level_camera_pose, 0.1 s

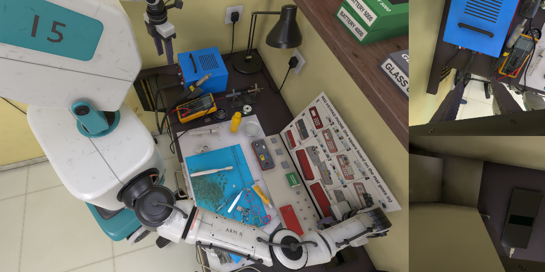R 470 877 54, -2 100 -1, 27 0 -96, 24. L -151 648 694, 0 100 0, 66 0 -76, 60. Base. Camera 898, 1 89 45, 100 -2 0
R618719264498600499527500404024 L462662423500600500566500424060 B500500500

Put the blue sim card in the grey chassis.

R618719264498600499527500404021
